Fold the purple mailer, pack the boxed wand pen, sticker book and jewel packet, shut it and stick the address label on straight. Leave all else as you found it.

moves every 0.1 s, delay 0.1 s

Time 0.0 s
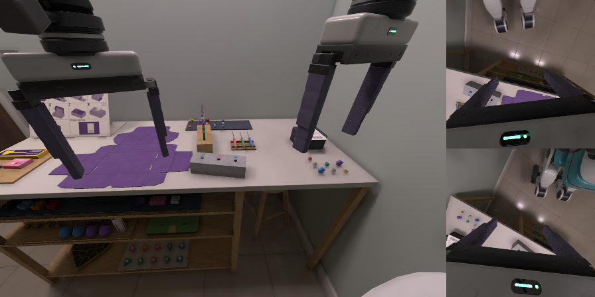C532 R546537314500600500411500455128e605487271 L453546308500600500411500455128e414492245 E473533

hold
R500498500 L500498500
R500493500e500493500 L500493500e500493500
R500487500e500486500 L500487500e500486500
R500481500e500481500 L500481500e500481500
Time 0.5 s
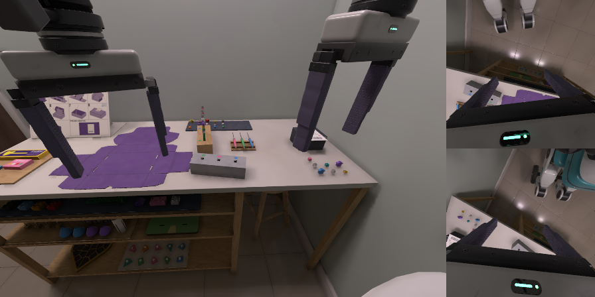C532 R546536314500600500411500455128e605487271 L453545308500600500411500455128e414492245 E473533

R500477500e499479500 L500476500e501479500
R500475500e499478500 L500474500e501478500
R500477500e500479500 L500477500e500479500
R500478500e500479500 L500479500e500479500
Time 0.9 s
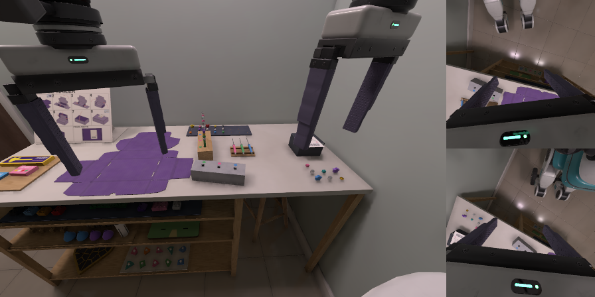C532 R546535314500600500411500455128e605486271 L453544308500600500411500455128e414492245 E473533

R500479500e500479499 L500479500e500479500
R500479500e500479499 L500479500e500479500
R500480500e500479500 L500480500e500479500
R500480500e500479500 L500480500e500479500
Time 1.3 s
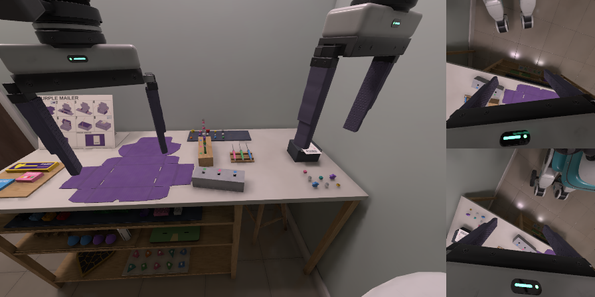C532 R546535314500600500411500455128e605486270 L453544308500600500411500455128e414491245 E473533

R500480500e500479500 L500480500e500479500
R500479500e500480500 L500480500e500479500
R500480500e500480500 L500480500e500480500
R500481500e500480500 L500480500e500480500
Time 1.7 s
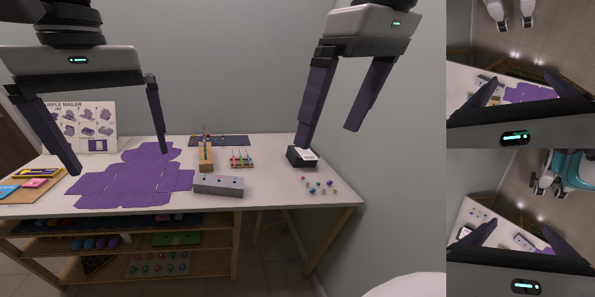C532 R546535314500600500411500455128e605486270 L453544308500600500411500455128e414491245 E473533

R500483500e501481501 L500482500e499481500
R500487500e502482501 L500487500e498482500
R500493500e501490501 L500494500e498489500
hold
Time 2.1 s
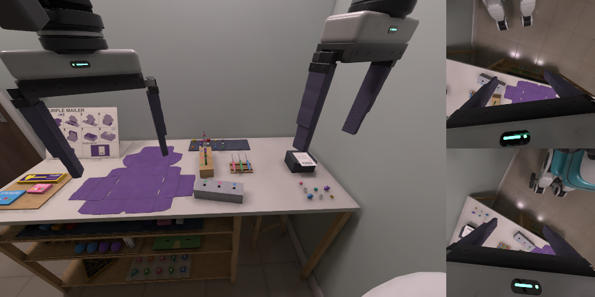C532 R546537314500600500411500455128e605487271 L453546308500600500411500455128e414492245 E473533

L500500500
hold
hold
hold
B500500504
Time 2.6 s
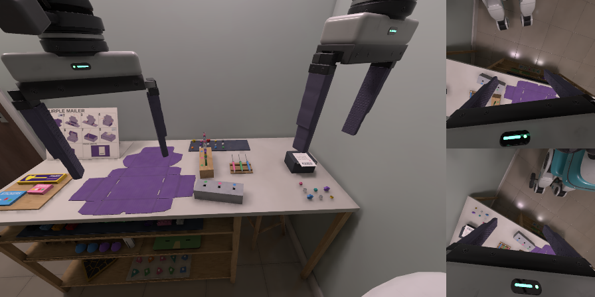C532 R546537314500600500411500455128e605487271 L453546308500600500411500455128e414492245 E473533

B500500512
B500500523
R499500500 B500500535
L499500500 B500500545
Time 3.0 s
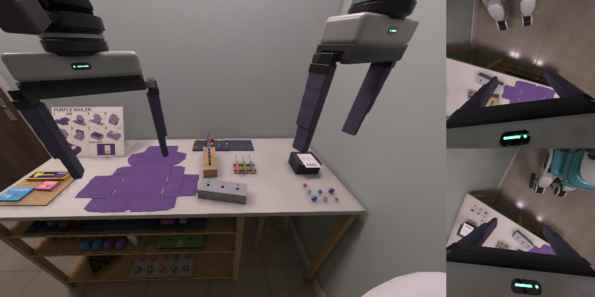C532 R546537314500600500411500455128e604487272 L453546308500600500411500455128e413492243 E473533

R499500500 B500500554
R499500500 L499500499 B500500561
B500500568
B500500573
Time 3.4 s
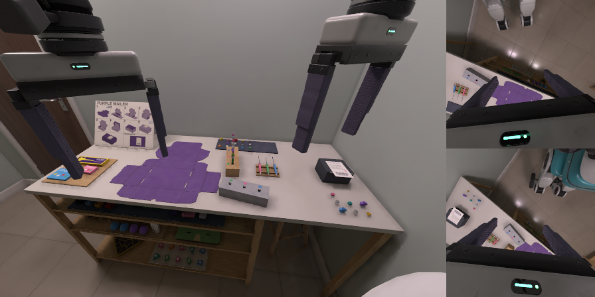C532 R546537314500600500411500455128e603487274 L453546307500600500411500455128e412492242 E473533

B500500576
B500500578
B500500579
R499499500 B500500577
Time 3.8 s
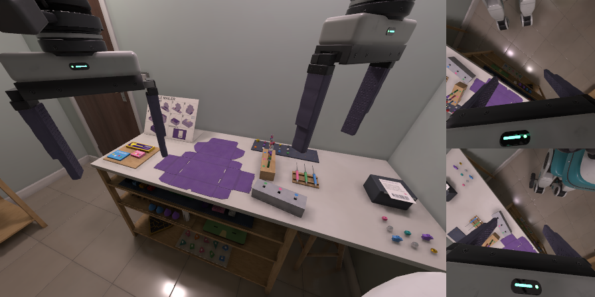C532 R546537314500600500411500455128e603487274 L453546307500600500411500455128e412492242 E473533

B500500574
R500500500 B500500569
B500500563
B500500555
